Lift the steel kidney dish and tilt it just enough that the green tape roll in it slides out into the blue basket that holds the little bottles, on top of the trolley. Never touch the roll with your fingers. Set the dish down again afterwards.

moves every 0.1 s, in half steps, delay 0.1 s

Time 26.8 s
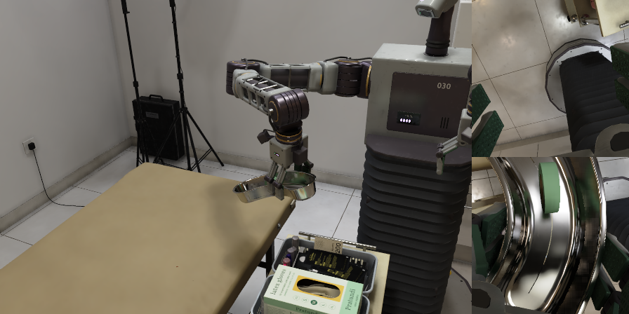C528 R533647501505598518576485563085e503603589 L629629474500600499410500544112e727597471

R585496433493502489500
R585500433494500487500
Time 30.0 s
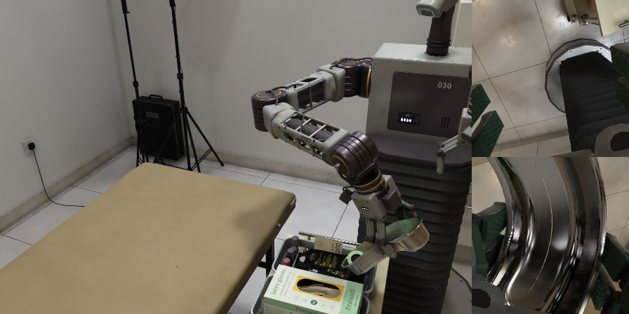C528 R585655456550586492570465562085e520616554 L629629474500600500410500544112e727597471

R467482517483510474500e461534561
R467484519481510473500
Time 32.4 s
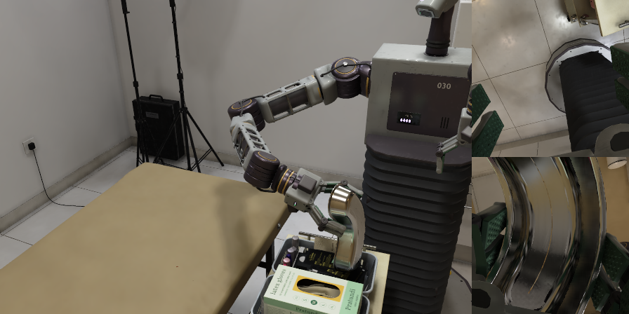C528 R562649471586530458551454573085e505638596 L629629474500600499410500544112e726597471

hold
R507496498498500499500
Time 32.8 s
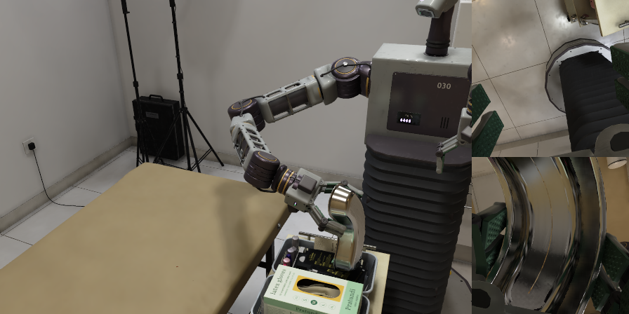C528 R562649470586530458551455573085e505639595 L629629474500600499410500544112e726597471

R527484481
R526466483
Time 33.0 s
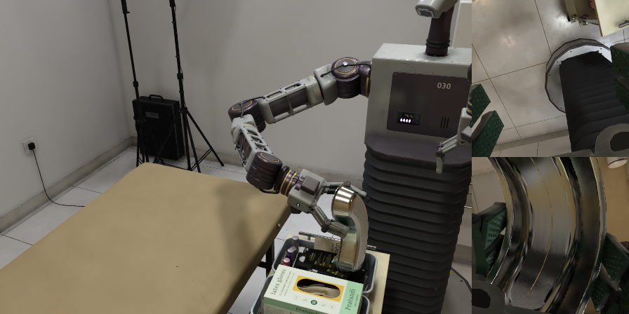C528 R563649469586529458551455573085e506639594 L629629474500600499410500544112e726597471

R516450490501500503500e500480479
R490436511506500508500e492460493
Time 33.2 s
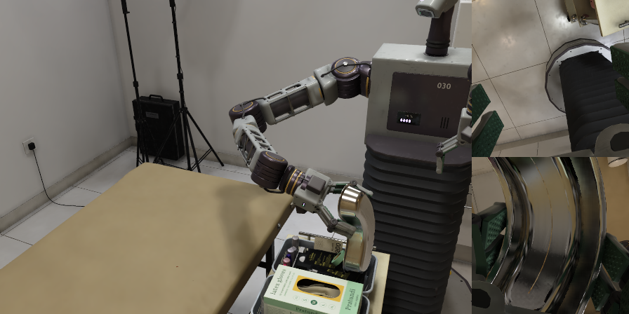C528 R567646467586529458551455573085e506639591 L629629474500600499410500544112e726597471

R466434533510498516500e486450512
R440454554512496523500e483452526
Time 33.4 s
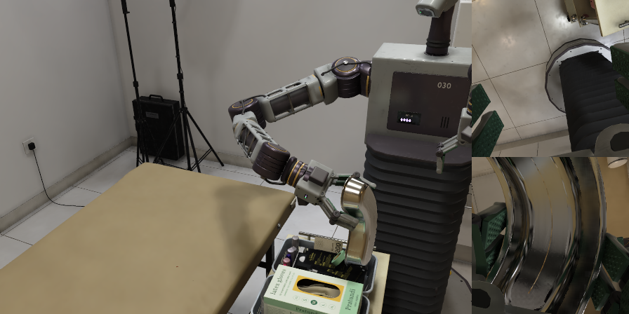C528 R567640467585533459552454572085e505634591 L629629474500600499410500544112e727596471

R428478567513496525500e485462539
R420496573515496524500e488468544
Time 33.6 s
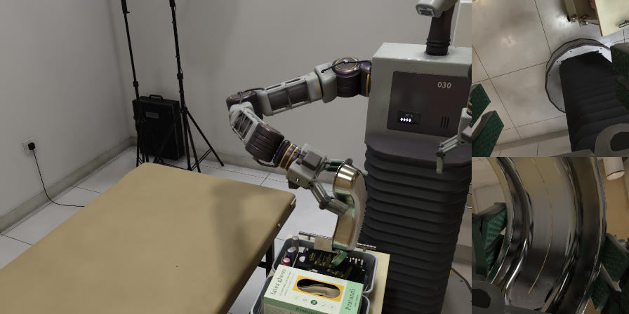C528 R563635471583539461554455571085e503629594 L629629474500600499410500544112e727597471

R417504574515494524500e490470543
R417512574515494526500
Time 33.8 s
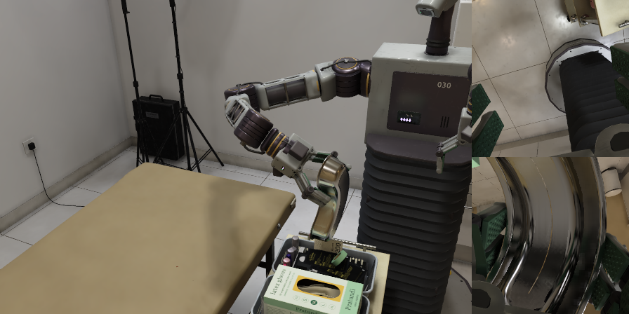C528 R552634480579551465559457569085e502625600 L629629474500600499410500544112e727596471

R419516575514496528500
R422518573517496526500
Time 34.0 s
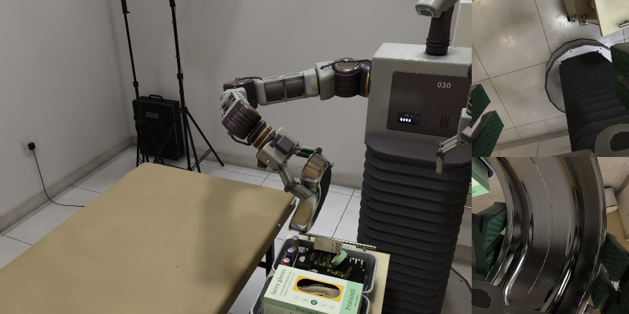C528 R543636488574560469561459568085e501622605 L629629474500600499410500544112e727597471

R422522573517494526500
R420526573517494526500
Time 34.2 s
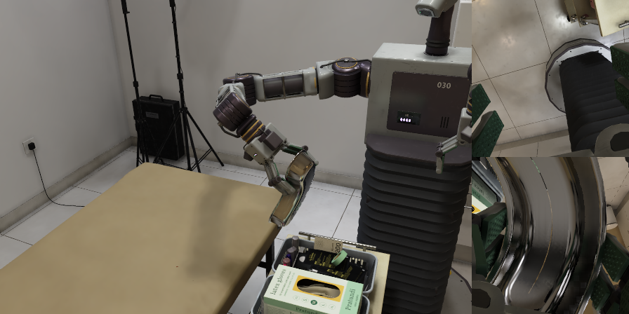C528 R534638496568568473565462566085e500620610 L629629474500600499410500544112e727597471

R420526573515496526500
R422528573515496526500
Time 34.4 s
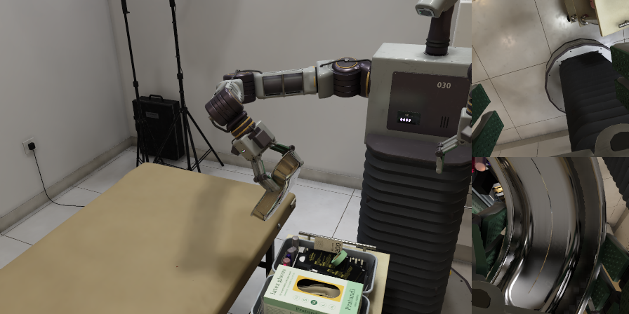C528 R525641503561576479567464565085e500619614 L629629474500600499410500544112e727597471

R422530572516496528500
R422532572516496528500
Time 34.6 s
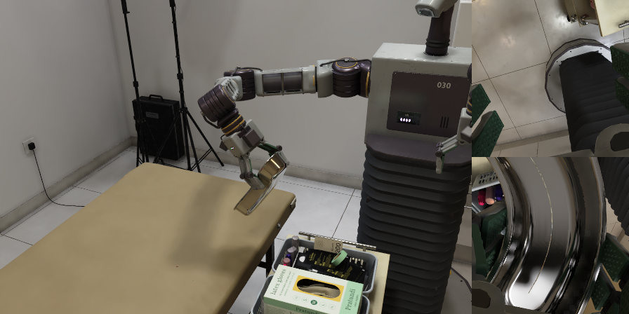C528 R516644511554582483569467564085e501618619 L629629474500600499410500544112e727597471

R422532572517494526500
R422534572517494526500
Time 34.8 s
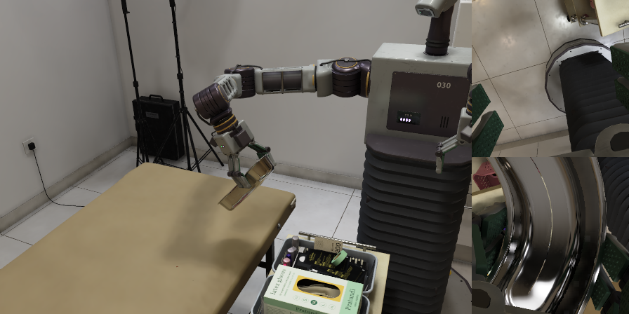C528 R508648519546588489572471563085e501617623 L629629474500600499410500544112e727597471

R423536570517496526500
R425538570517496526500
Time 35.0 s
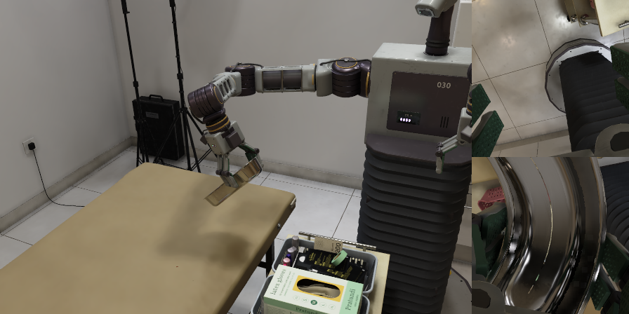C528 R499652526537593495573474563085e501616626 L629629474500600499410500544112e727597471

R425540570517496526500
R425542570516496528500
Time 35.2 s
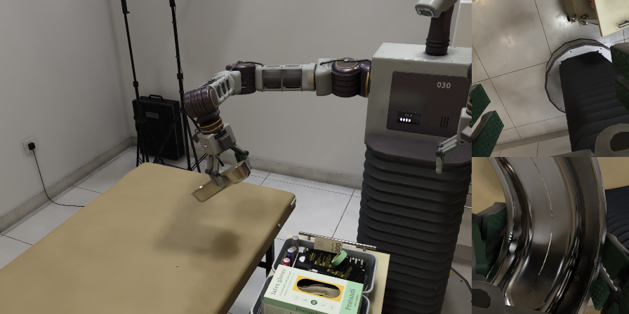C528 R491656533529596501575477562085e502616629 L629629474500600499410500544112e727597471

R425544568516494528500
R428548567514494528500
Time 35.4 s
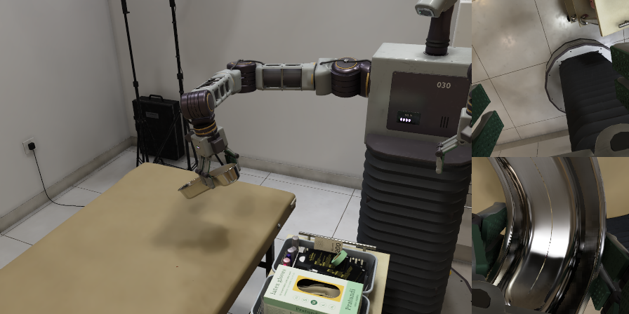C528 R483661541519598506576481562085e503615633 L629629474500600499410500544112e727597471

R428550567515496526500
R430554568517496526500
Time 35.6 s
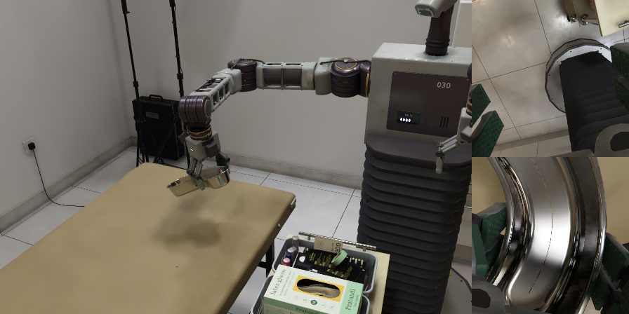C528 R475666547509599512577485563085e504615636 L629629474500600499410500544112e727597471

R431556564516496528500
R434560561516496528500
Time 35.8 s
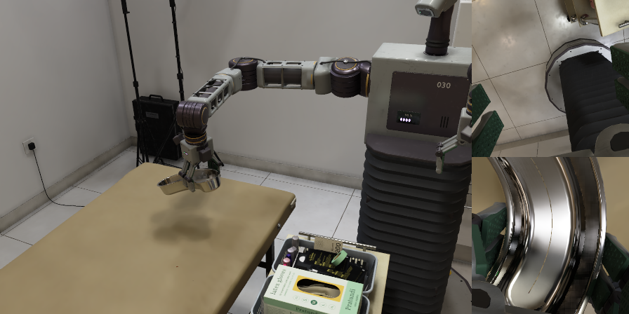C528 R467672554500598517577489563085e505615639 L629629475500600499410500544112e727597471

R437564559516494528500
R442570555516494528500
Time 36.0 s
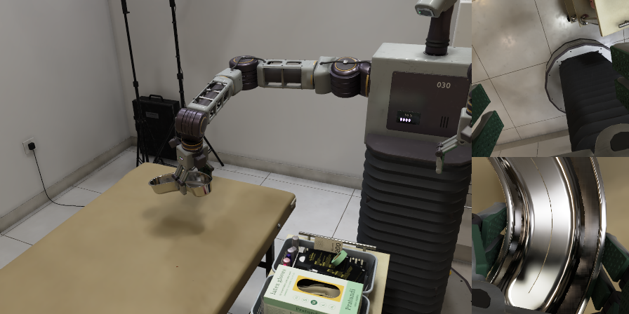C528 R461677559492597522577492563085e505614640 L629629474500600499410500544112e727597471

R449576549515496526500
R460572538510496516500
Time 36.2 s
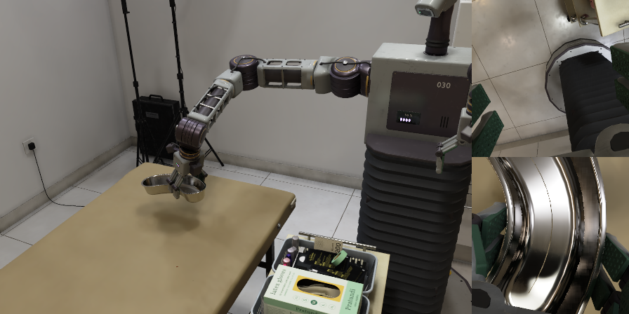C528 R453687567480594528577497564085e506615641 L629629474500600499410500544112e727597471

R474564527504498508500
R486552518
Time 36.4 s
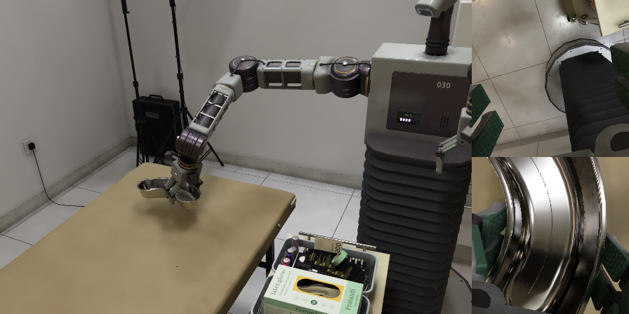C528 R448695571474591532576499565085e505616641 L629629474500600499410500544112e727597471

R492540510
R498530506
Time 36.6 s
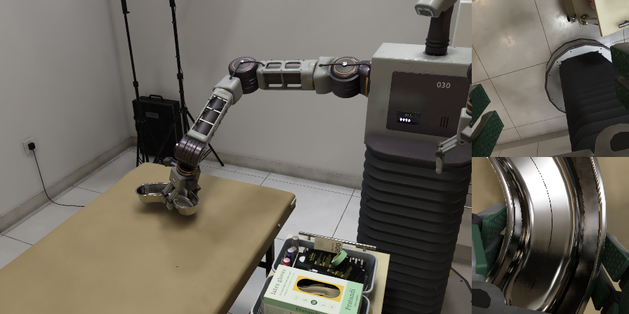C528 R446701573473591532576500565085e505617640 L629629474500600499410500544112e727597471

R501522503
R501512503
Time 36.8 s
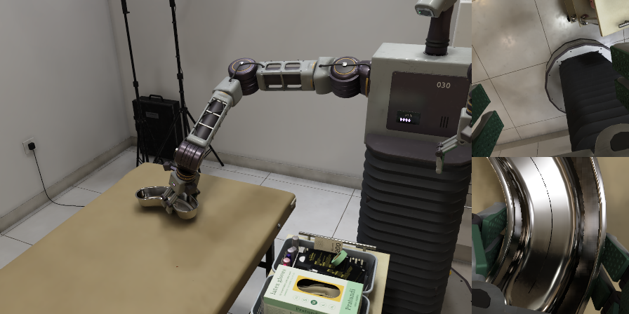C528 R445705573473591532576500565085e505618639 L629629474500600499410500544112e727597471

R502506501
hold
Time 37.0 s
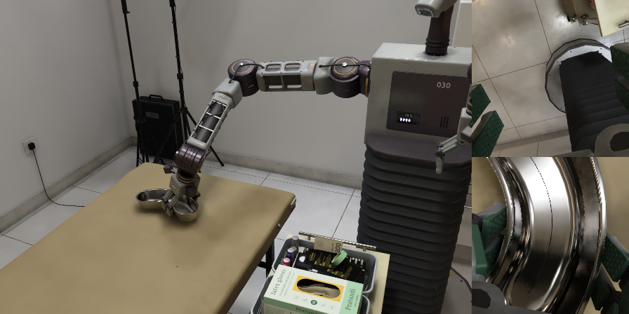C528 R445707573473591532576500565085e505618639 L629629474500600499410500544112e727597471

hold
hold
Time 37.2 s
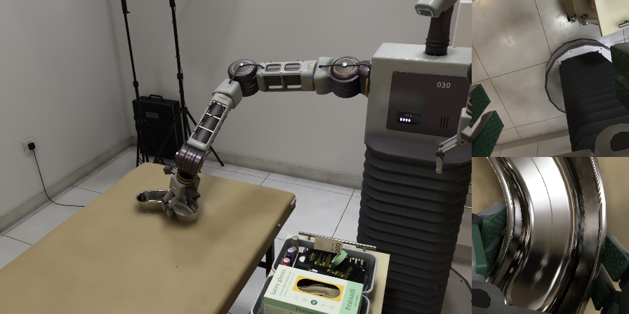C528 R445708573473591532576500565085e505619639 L629629474500600499410500544112e727597471

hold
R504482501
R507462498
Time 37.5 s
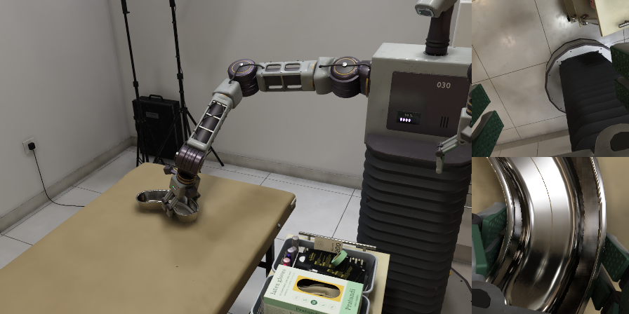C528 R445708573473591532576500565085e505619639 L629629474500600499410500544112e727597471

R514434490
R527416481499500497500
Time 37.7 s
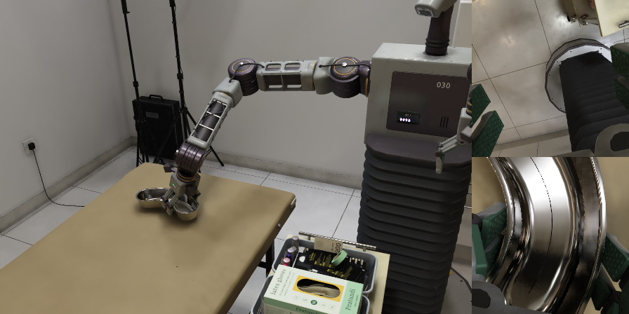C528 R446705573473591532576500565085e505618640 L629629474500600499410500544112e727597471

R541410469496502492500
R553414458495504490500
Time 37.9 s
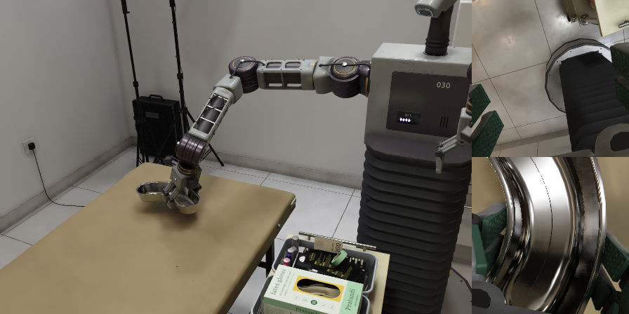C528 R448696571473591531576500565085e506616641 L629629474500600499410500544112e727597471

R562422451495504488500
R568430444494502486500
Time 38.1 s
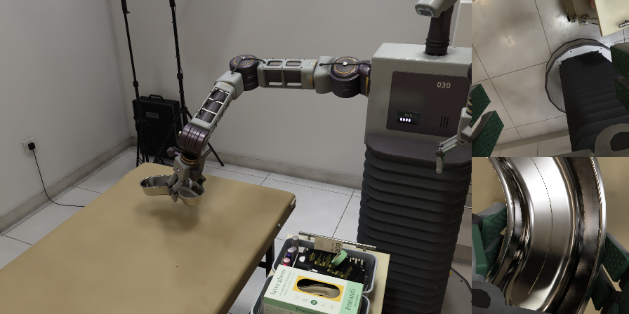C528 R453687567477593530577499564085e506615642 L629629474500600499410500544112e727597471

R572436441494502486500
R574442440494504487500
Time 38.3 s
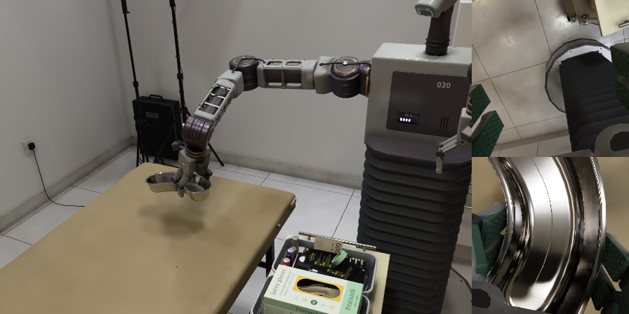C528 R460680561482594528577496564085e505615640 L629629474500600499410500544112e727597471

R577448437494504487500
R580450435494504487500
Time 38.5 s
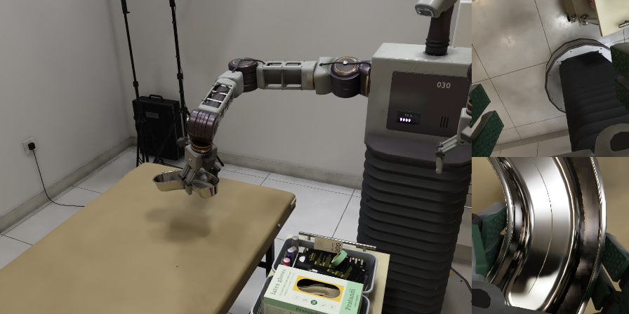C528 R468674555487596526578494563085e504616637 L629629474500600499410500544112e727597471

R580454435492504487500
R580458435492502487500
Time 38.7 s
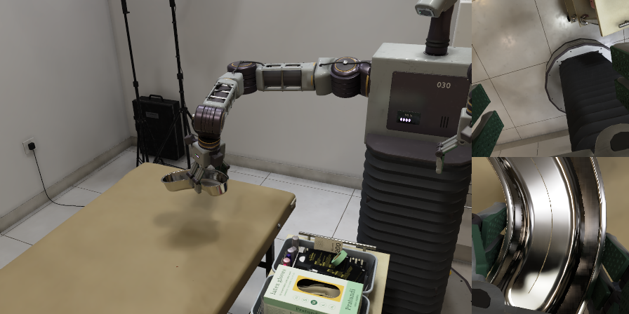C528 R476669548491597524578492562085e503617633 L629629474500600499410500544112e727597471

R582460434494502486500e490510446
R583462432494504486500e491506438
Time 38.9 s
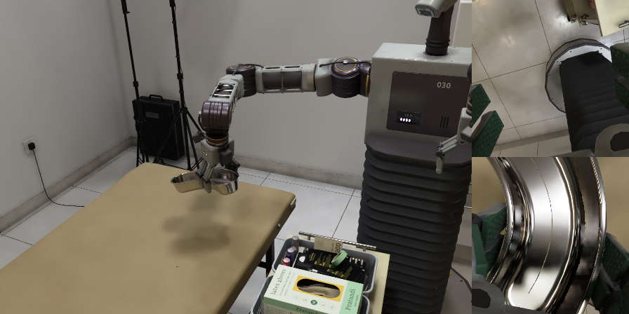C528 R484664541496598521578490561085e502619629 L629629474500600499410500544112e727597471

R583464432494504487500e493510437
R582468434494502487500
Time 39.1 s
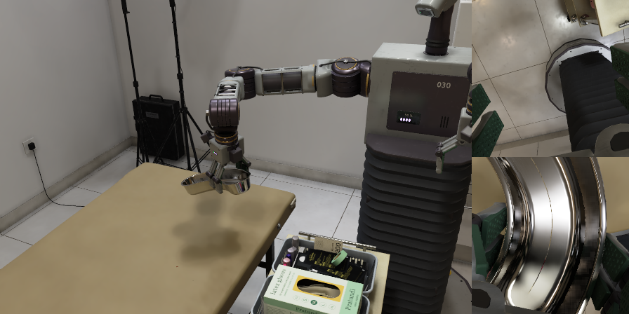C528 R493661534502598519578487561085e501619622 L629629474500600499410500544112e727597471

R582468434492502487500
R583470432492504487500
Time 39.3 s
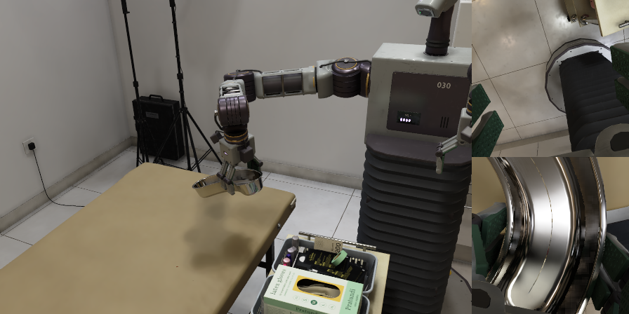C528 R502657526506598517578485560085e501620616 L629629474500600499410500544112e727597471

R583472432494504487500
R583474432494502487500e504496434
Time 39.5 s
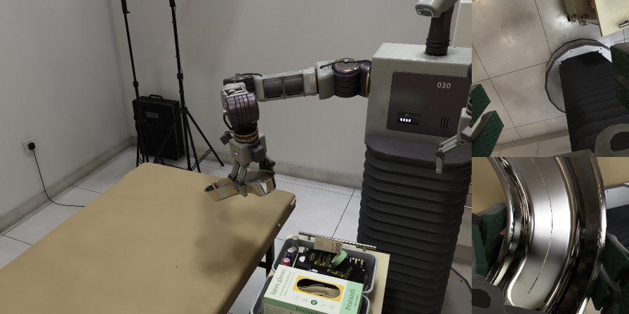C528 R508655521510598514578483560085e500622609 L629629474500600499410500544112e726597471

R585476433492502487500e506488437
R585476433492504487500e510494432
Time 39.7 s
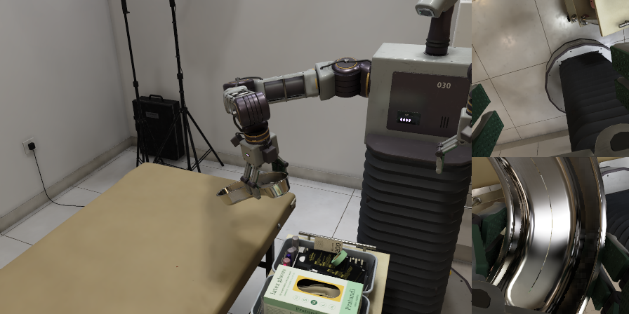C528 R519652511516598512578480559085e501622602 L629629474500600499410500544112e726597471

R585482433492504487500e512496430
R583482432492502487500e514492437
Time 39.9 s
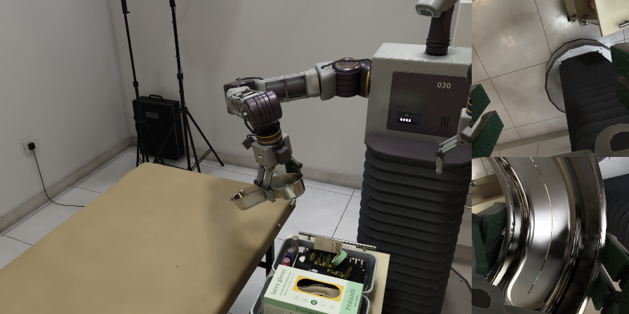C528 R528650504521597509578478559085e502621595 L629629474500600499410500544112e726597471

R585484433491502489500e519496435
R585486433491504489500e522500433
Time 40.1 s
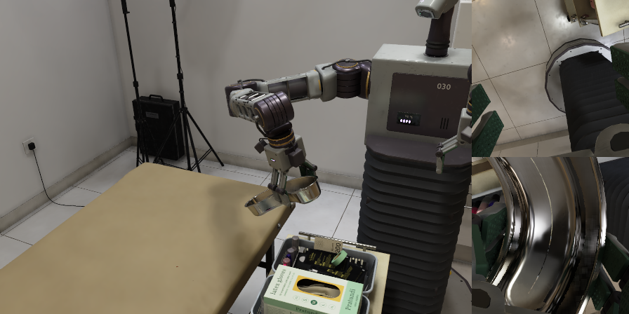C528 R537649497526596507577475559085e503620589 L629629474500600500410500544112e726597471

R587492433492504487500e524504432
R585496433492504487500
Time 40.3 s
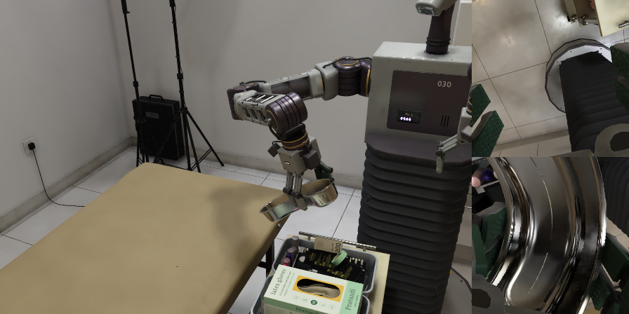C528 R546647489530595503577474559085e505620582 L629629474500600499410500544112e727596471

R585498433492504487500
R586504435492502487500
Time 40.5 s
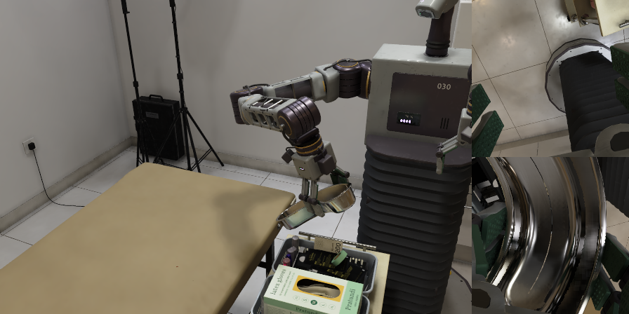C528 R555647482535594501576471558085e508621575 L629629474500600500410500544112e726597471

R582512440491502489500
R577518445493504489500e529498455
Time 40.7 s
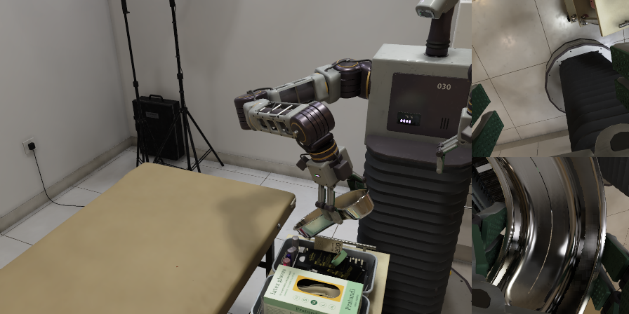C528 R564648474540592499575469558085e511622568 L629629474500600499410500544112e726597471

R564522458494504492500e519474468
R550522470e514470475
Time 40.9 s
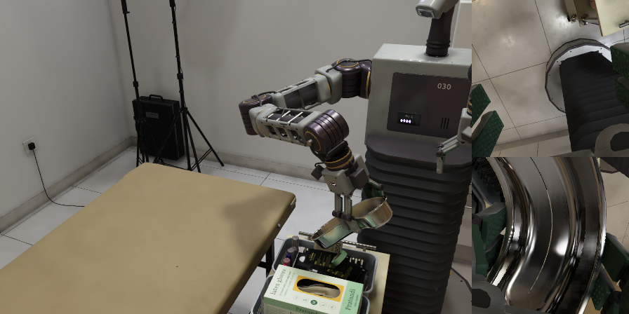C528 R573650468543590496574467558085e515623563 L629629474500600500410500544112e726597471

R533526481e513484479
R523518487e512488483
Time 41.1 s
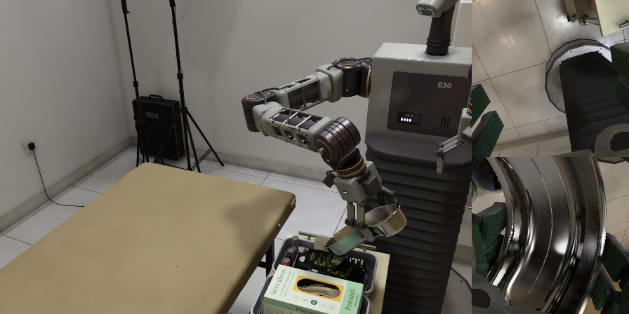C528 R579653465545589495574466558085e516619560 L629629474500600499410500544112e727597471

R514514494e508494490
R509506497e508500490
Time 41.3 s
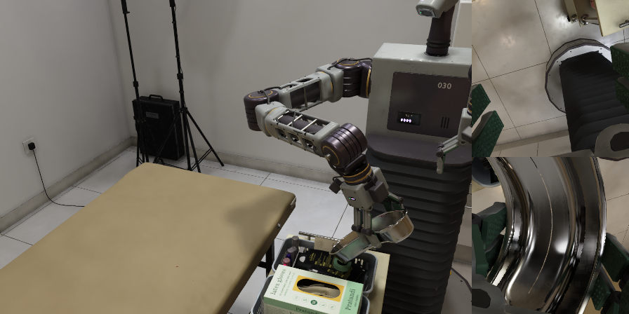C528 R581655463545589495574466558085e517618559 L629629474500600499410500544112e727597471

R504502501e504500495
hold
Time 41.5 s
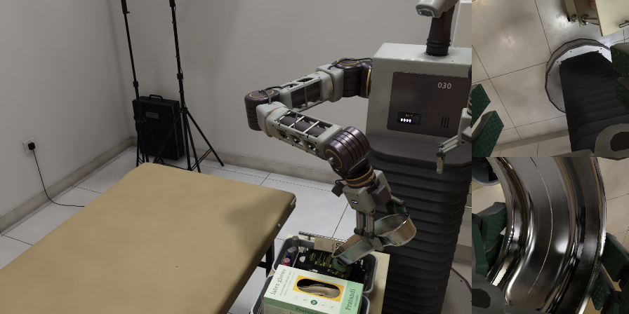C528 R582657462545589495574466558085e517617558 L629629474500600499410500544112e727597471

hold
hold
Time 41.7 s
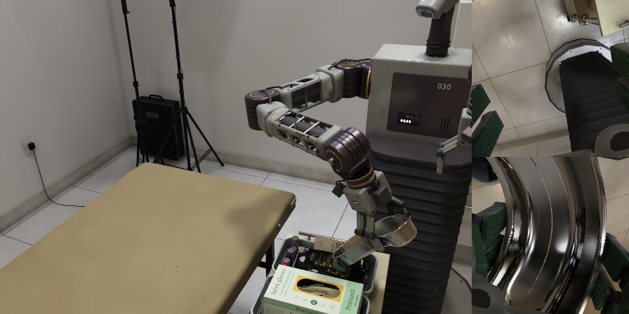C528 R583657462545589494574467558085e517617558 L629629474500600499410500544112e726597471

R492490506
R481480513
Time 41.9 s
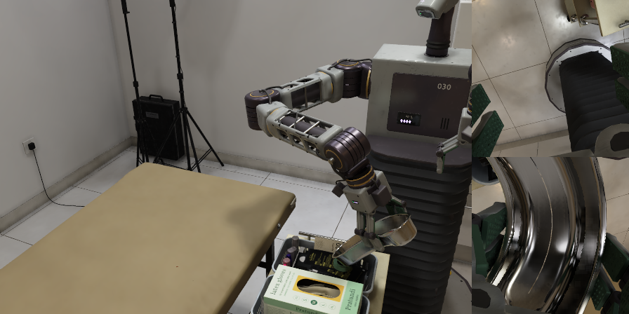C528 R583656462545589494574467558085e517617558 L629629474500600499410500544112e726597471

R460468525
R439460539501498503500
